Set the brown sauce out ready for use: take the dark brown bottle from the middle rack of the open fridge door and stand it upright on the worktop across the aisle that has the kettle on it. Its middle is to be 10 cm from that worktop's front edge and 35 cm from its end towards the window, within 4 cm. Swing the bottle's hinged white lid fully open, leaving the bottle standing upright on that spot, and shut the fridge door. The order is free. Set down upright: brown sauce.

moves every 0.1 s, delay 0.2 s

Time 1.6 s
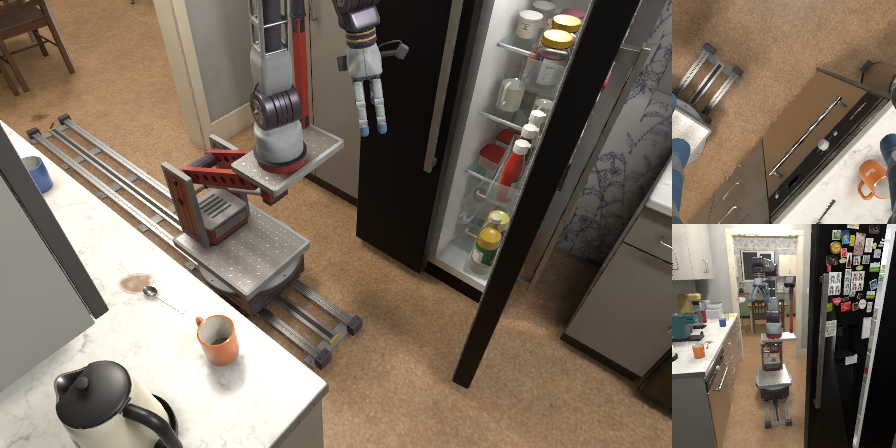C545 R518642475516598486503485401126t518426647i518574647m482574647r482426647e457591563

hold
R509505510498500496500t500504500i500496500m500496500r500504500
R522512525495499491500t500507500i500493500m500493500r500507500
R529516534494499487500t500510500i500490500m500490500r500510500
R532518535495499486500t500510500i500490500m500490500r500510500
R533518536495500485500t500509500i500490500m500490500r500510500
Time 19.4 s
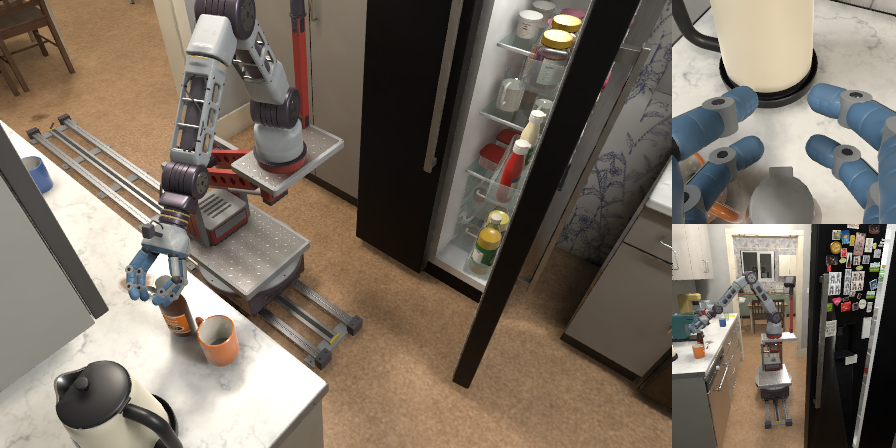C545 R407698394478554419403500526027t518478646i518521646m482521646r482480647e439606516

Rt500504500i500496500m500495500r500505500
Rt500504500i500496500m500495500r500505500
Rt500504500i500496500m500495500r500505500
Rt500504500i500496500m500495500r500505500
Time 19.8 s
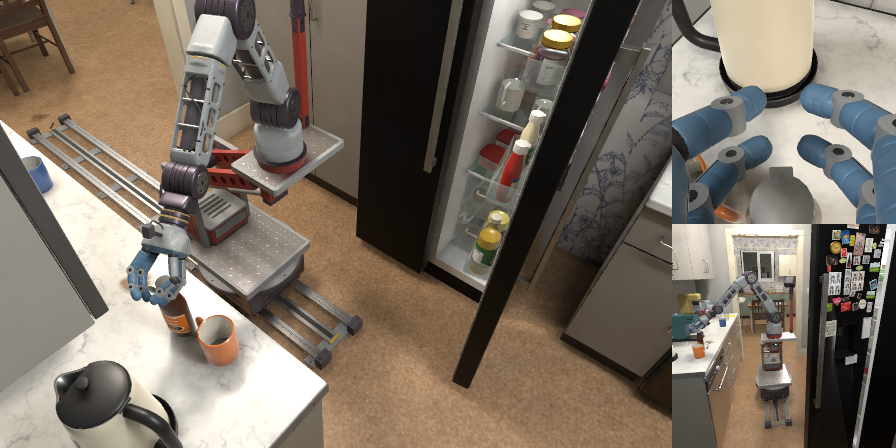C545 R407698394478554419403500526016t518484646i518516646m482514647r482486647e439606516

Rt500504500i500496500m500495500r500505500
Rt500504500i500496500m500495500r500505500
Rt500504500i500495500m500495500r500505500
Rt500504500i500495500m500495500r500505500
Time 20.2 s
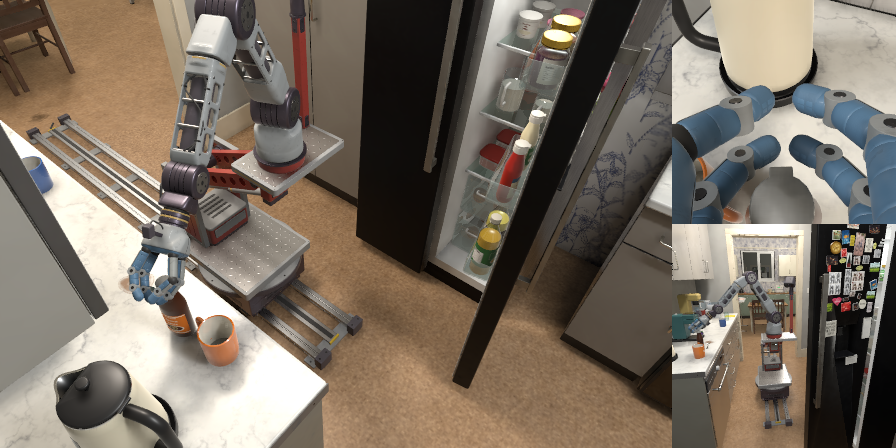C545 R407698394478554419403500526008t518488646i518512646m482509647r482491647e439606516

Rt500504500i500495500
R500500501t500504500i500495500
R501500505t501500500i500499500m500496499r500504499
R502499509t500508496i500487494m500484493r500516493
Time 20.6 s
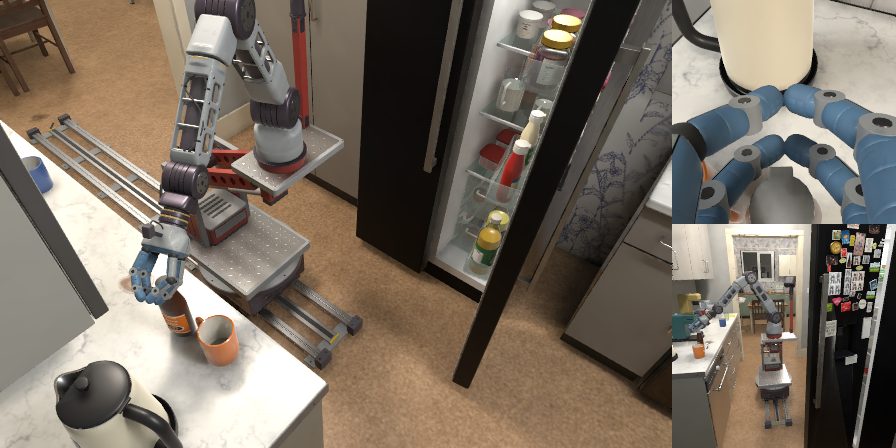C545 R407698394478554419403500526000t518493646i518507647m482507648r482493648e439606516

R502494507t500519489i500472483m500470481r500530481
R501489503t500523487i500468479m500465476r500535476
R501487503t500515492i500478487m500475485r500526484
R502487505t500507496i500488494m500485492r500515492
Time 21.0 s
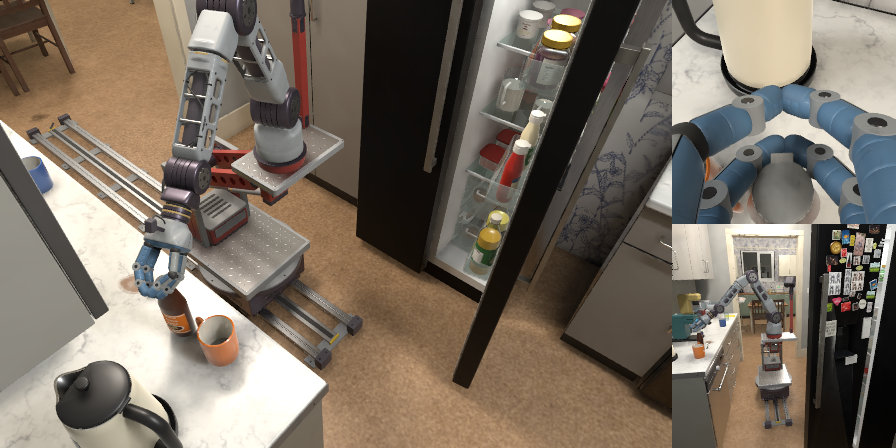C545 R408696397478554419403500526000t518495645i518505646m482505647r482495647e440604519

R503487509t500500499i500499499m500496498r500505498
R503488513t500500499r500505497
R504491517t500500499m500496497r500504497
R505495519
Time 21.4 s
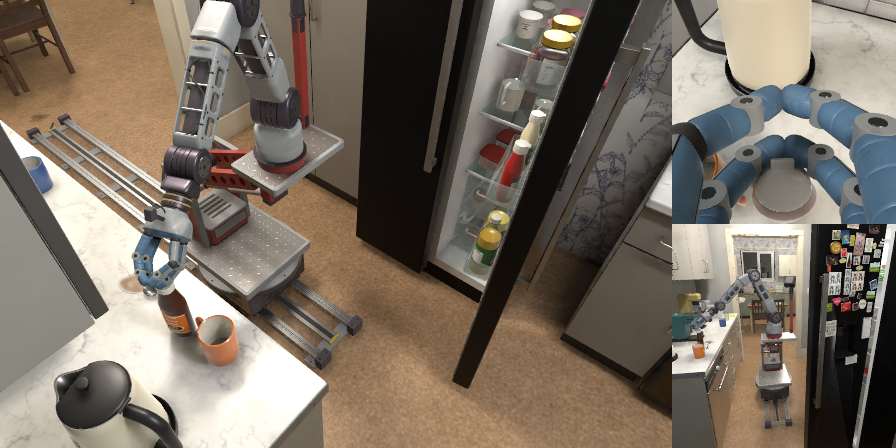C545 R409690400478554419403500526000t518493645i518506646m482506647r482494647e441601525

R505498519
R505500519m500496498
R505503516t500502500r500504498
R504504513
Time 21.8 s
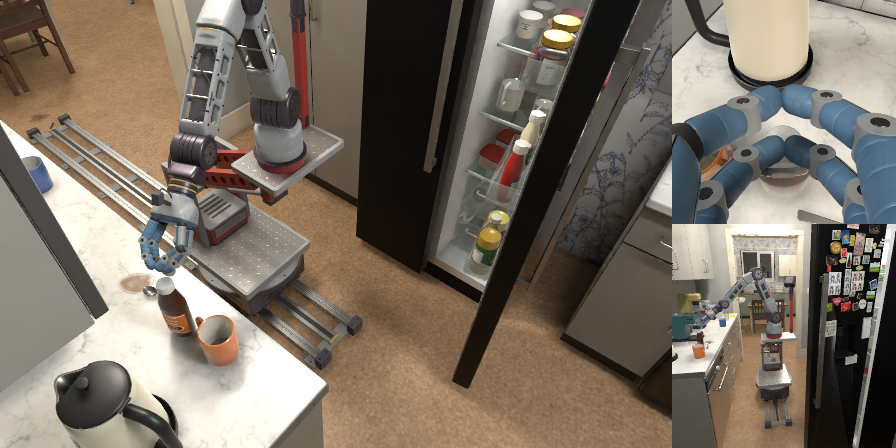C545 R411689410478554419403500526000t518492645i518506646m482506646r482494646e443598532

R502506509t500498501i500501501m500502500r500499500
R501504506t500501500i500500501
Rt500502501m500501501
hold
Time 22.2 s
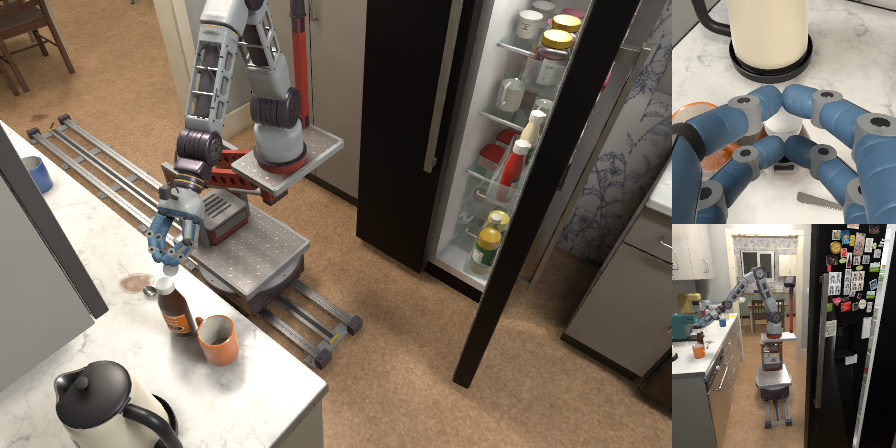C545 R412691413478554419403500526000t518492646i518507647m482508646r482493646e444597534

R500495498t500499500i500499499m500502500r500498500
R499488496t500512493i500480490m500483490r500517491
R499478496t500523485i500465477m500467478r500533478
R499472498t500526483i500463472m500465474r500535474
